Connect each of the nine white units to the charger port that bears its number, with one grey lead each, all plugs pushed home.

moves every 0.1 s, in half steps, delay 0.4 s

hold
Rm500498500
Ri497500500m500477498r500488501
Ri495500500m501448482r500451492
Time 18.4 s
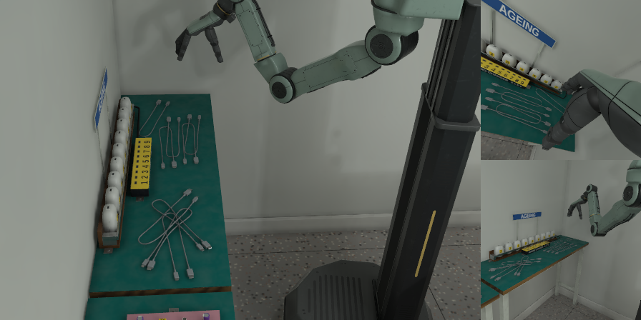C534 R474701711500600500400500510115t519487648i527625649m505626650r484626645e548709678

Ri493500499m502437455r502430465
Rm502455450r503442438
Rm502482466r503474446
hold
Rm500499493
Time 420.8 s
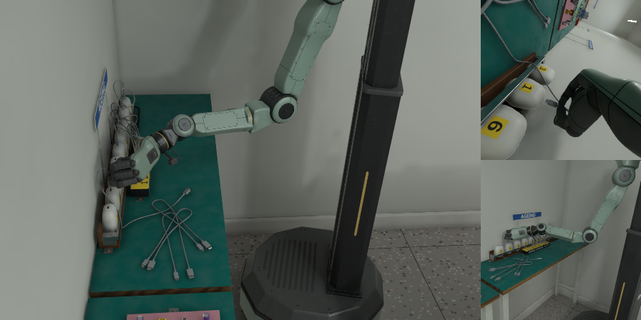C534 R415739584405529488512496401000t522546629i525564631m508554576r487552568e540719662

R500510500500502502500
R500510502
R500512502
R500512500
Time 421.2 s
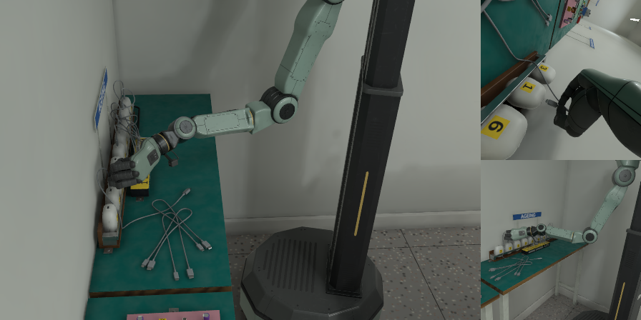C534 R415740584404526491508497400000t522546629i525564631m508554576r487552568e541719662

R502512500t501505497i501495497
R502512500t501506497i501494497
Rt501507497i502493496
Rt501508496i502492495
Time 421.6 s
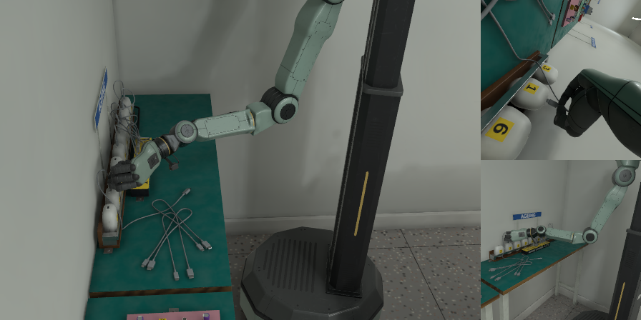C534 R415742584404525491508496400000t522546629i525564631m508554576r487552568e541719661

Ri502491495m500500499
Rt501508495
hold
hold
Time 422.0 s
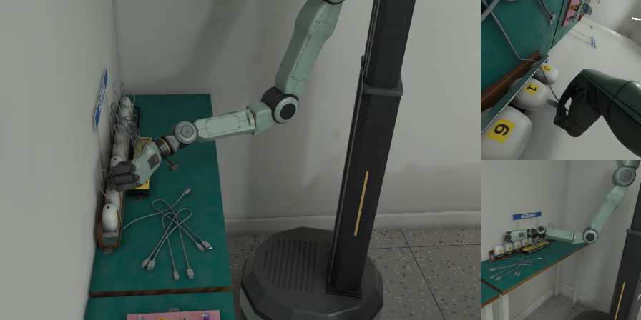C534 R415742584404525491508496400000t522547629i526564631m508554576r487552568e541719661

R500514502
hold
hold
hold
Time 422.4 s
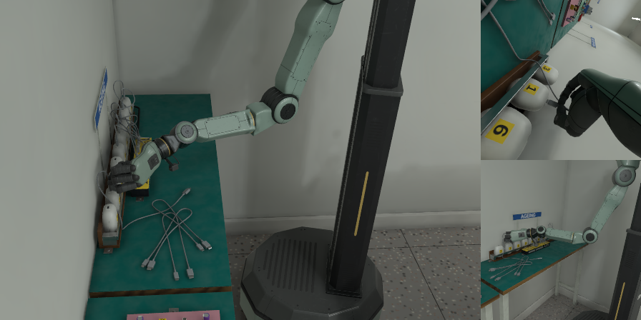C534 R415742584404525491508496400000t522547628i526564631m508554575r487552568e541719661

hold
hold
R502516502
R502518502t503512494i502486491m500500501
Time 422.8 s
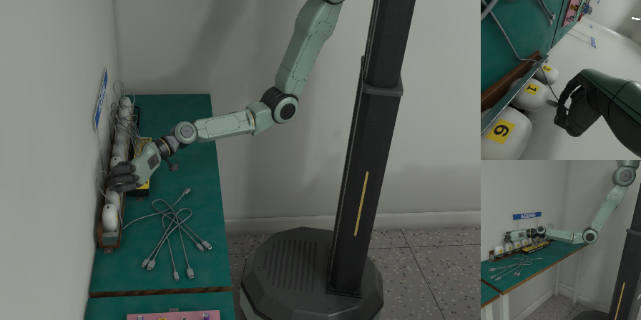C534 R415742584404525491508496400000t522547628i526564631m508554575r487552568e541719661

R502520502t503516491i502482488
Rt503517490
Ri504482488
Rt504517490m500500499
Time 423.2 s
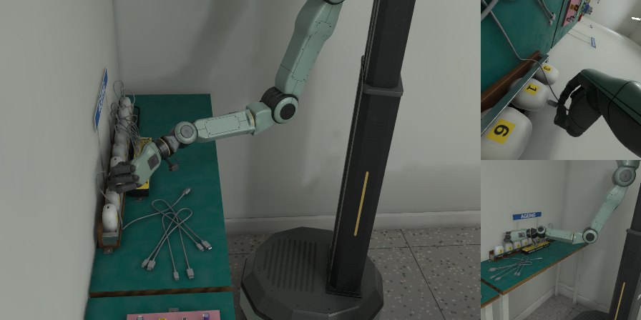C534 R415742584404525491508496400000t522547628i526564631m508554575r487552568e541719661

R500518502
hold
hold
R502520502
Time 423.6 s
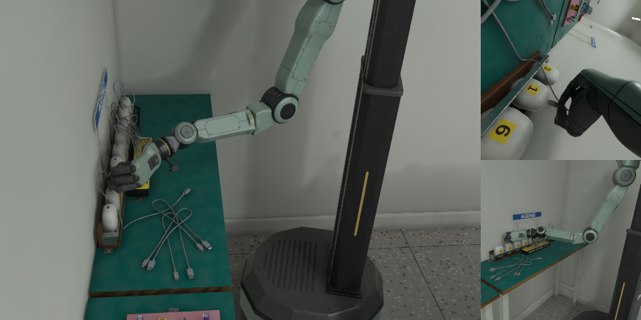C534 R415742584404525491508496400000t521547628i525564632m508554576r487552568e541719661

R502524502
R502526502
R502528502
R500524502
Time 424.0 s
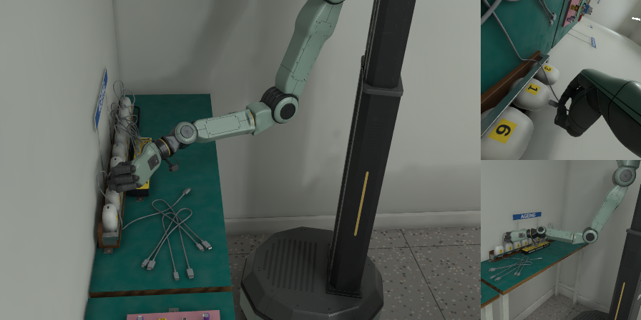C534 R415742584404525491508496400000t521547628i525564632m508554575r487552568e541719661

R502526502
hold
hold
hold
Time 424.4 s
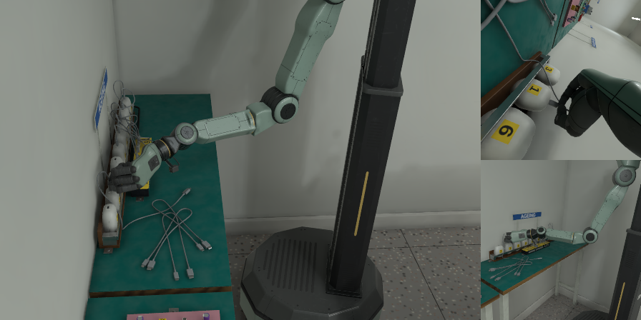C534 R415743584403525491508496400000t521547628i525564632m508554575r487552568e541719661

R502518500
R500510502
R500504502t503512493i503487491m500499503r500499502
R500500500t501506497i501495496m500498508r500497507
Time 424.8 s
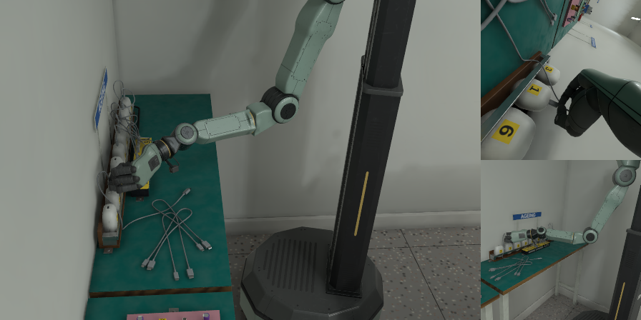C534 R415743584403524491508496400000t521548628i525564632m508554575r487552568e541719662

R500498500t501497500i500504499m499500510r500499508
Rt501492500i499509499m499500509r500499507
Rt501490500i499511499m500500506r500499506
Rt500494500i499506500m500500504
